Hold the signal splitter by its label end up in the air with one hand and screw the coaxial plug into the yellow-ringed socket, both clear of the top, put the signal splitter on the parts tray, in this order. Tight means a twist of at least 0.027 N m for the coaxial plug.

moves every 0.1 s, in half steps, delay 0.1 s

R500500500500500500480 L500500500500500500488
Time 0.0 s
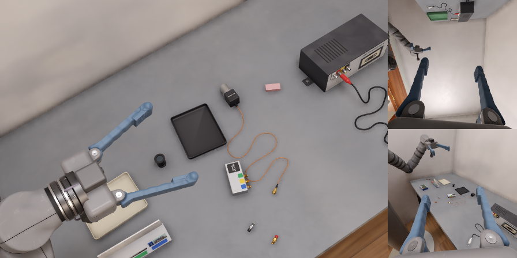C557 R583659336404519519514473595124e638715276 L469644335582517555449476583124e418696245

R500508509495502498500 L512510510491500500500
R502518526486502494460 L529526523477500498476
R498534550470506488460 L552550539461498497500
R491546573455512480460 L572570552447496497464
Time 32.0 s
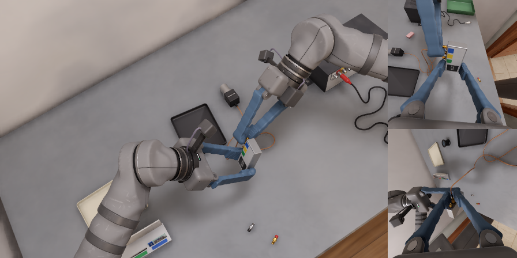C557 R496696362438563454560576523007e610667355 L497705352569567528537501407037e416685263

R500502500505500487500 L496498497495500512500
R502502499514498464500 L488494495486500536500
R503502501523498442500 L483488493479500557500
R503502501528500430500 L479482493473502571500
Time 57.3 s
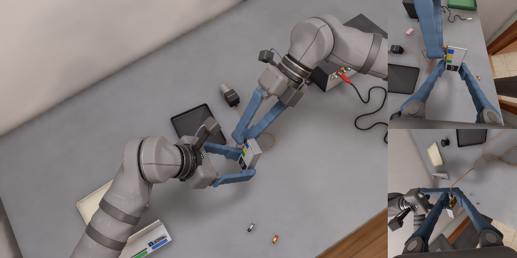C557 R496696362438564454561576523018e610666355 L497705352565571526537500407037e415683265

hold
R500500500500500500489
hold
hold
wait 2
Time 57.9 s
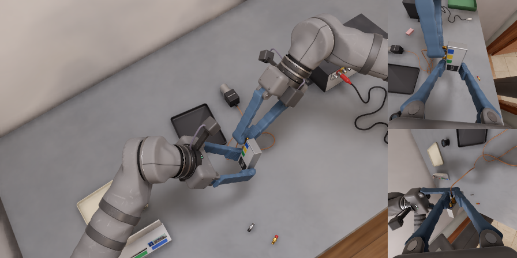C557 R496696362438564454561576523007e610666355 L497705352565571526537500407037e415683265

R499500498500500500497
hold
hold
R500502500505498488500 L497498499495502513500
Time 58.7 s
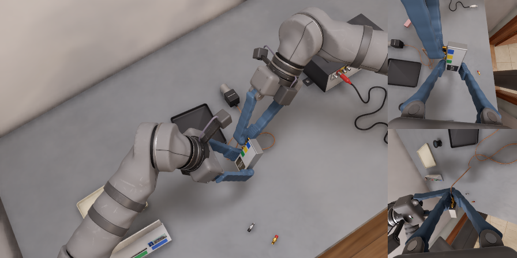C557 R496697362456580460576557530007e603656359 L495704351545587518537501407037e415670276

R501502502521500447500 L483484497479500553500
R501502502515502466511 L488488499488500535500
hold
hold
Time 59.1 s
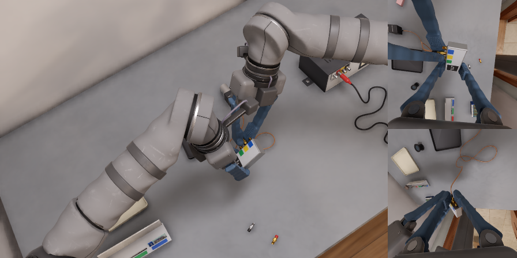C557 R496697362476592468587535534007e592645361 L493702350523597510536501407037e419657288

hold
hold
hold
R500500500495500512500 L504504500505500487500
R497498499486500536500 L513510503514500464500
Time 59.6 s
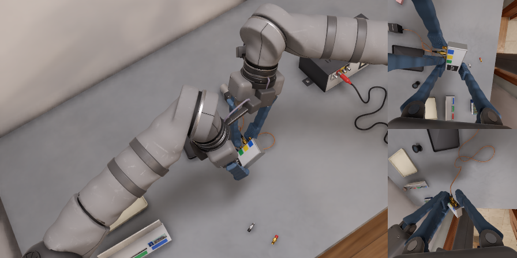C557 R497697362477592469588534534018e592645361 L493702351522597510537501407037e419657287

R496498497476500556500 L518516505523500442500
R496498497472500570500 L521518507527500429500
R497496499474500566500 L518514509527500433500
R499498503479500553500 L512510507521498447500
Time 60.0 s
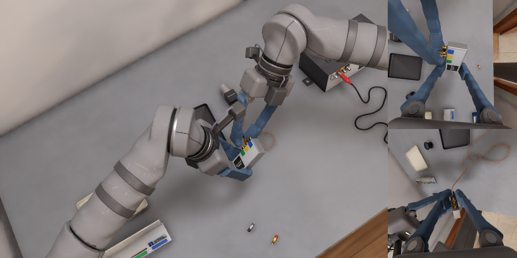C557 R496697361453578458574561529018e605659358 L496704351549585519536500407037e415675273

R499498503486502536489 L507506505515498466500
R501498502
hold
hold
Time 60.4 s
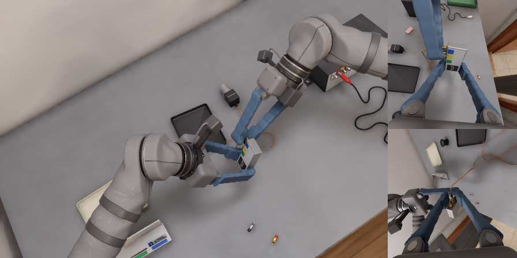C557 R496696362438564454561576523018e610666355 L497705352564572526537501407037e415682266

hold
R500502500500500500497
R500502500505500487500 L496498497495500513500
R500502500514498464500 L488492495486500536500
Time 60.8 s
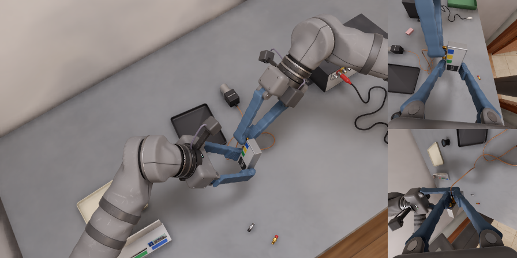C557 R496696362438563454561576523007e610666355 L497705352564572526537501407037e415681266

R502502499523498442500 L483486493476500556500
R503502501528500430500 L479482493472502570500
R504504503527502433500 L481482494474502566500
R501502502522502449500 L485484496481502552500
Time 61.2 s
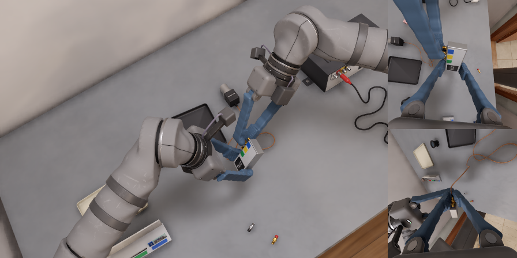C557 R496697362460583461579553531007e599651360 L494704351541590516537500407037e416665281

R501502502515502466500 L489488496487500533500
hold
L497496499497500508500
R500500500501500497500
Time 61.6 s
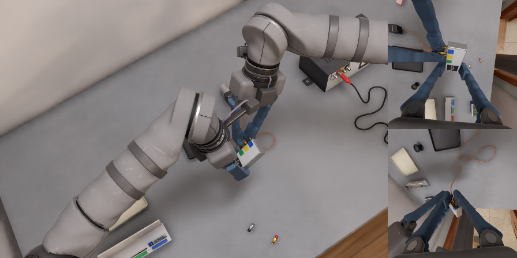C557 R497697362476592468588534534007e592644361 L493702350523597509537500407037e419657288

R500500500
hold
R500500500500500500511 L500498500
hold
hold
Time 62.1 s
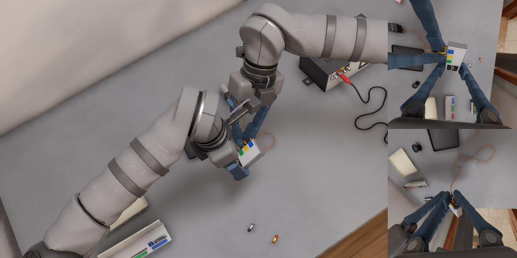C557 R497697362477592468588534534007e592644361 L493702350522597509536501407037e419656288

hold
hold
hold
R500500500500500504500 L501502502502500495500
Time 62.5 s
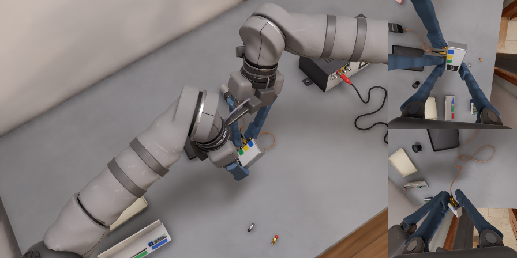C557 R497697362477592468588534534018e592644361 L493702350522597510537501407037e419656288

R497500499492500524500e538546495 L508508503508500476500
R496500497481500547500 L513514505518500451500
R496500497474500564500 L519518506526500434500
R497498499472500570500 L520516508527500429500
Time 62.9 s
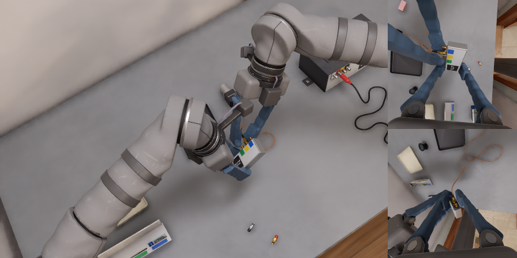C557 R496697362460583462580552531018e600654360 L495704351540590516536500407037e416667279

R498496501476500561500 L517512507525500441500
R501496502484502544489 L512508507519498457500
R501498502490502525500
L503502501505498488500
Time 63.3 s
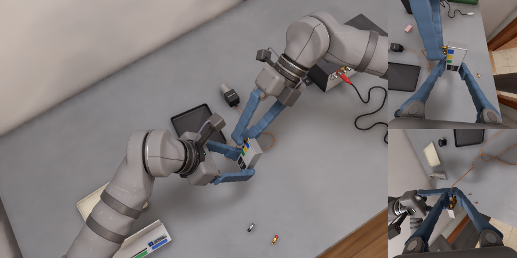C557 R496696362440565454562574524018e609666355 L497705352563573525537501407037e415681267

R500500500498500505500 L500500500
hold
hold
R500500500501500497497 L500500500499500503500
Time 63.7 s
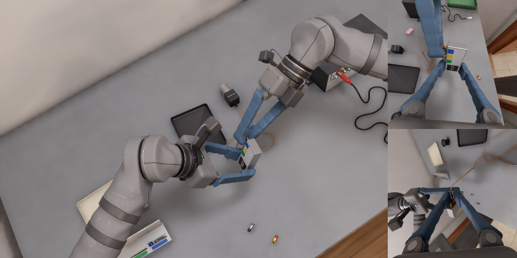C557 R496696362438563454560576524008e610667355 L497705352564572526537501407037e415682266

R500502500506500481500 L495496498493500517500
R500502500513500467500 L488494495486500531500
R500500500513500467500 L488492495486500531500
L492496497
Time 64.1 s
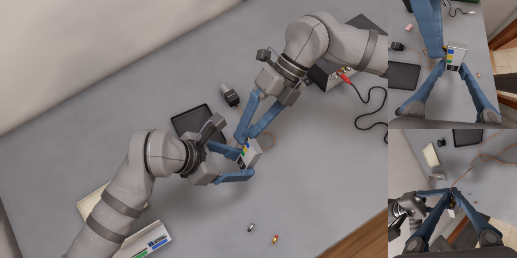C557 R496696362447573457569567527007e607661357 L496705352555580523537501407037e414676271

hold
hold
hold
hold
R500500500507500483500 L495494498494500519500
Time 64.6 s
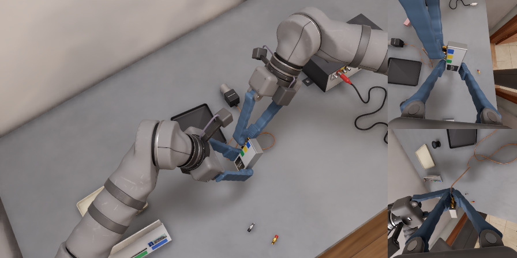C557 R496697362450576458572563528007e605659358 L495704351552583521537500407037e415674273

R503502501513500467500 L491492495487500533500
R503500501513500467500 L489490496488500535500
L493494499491502522500
hold
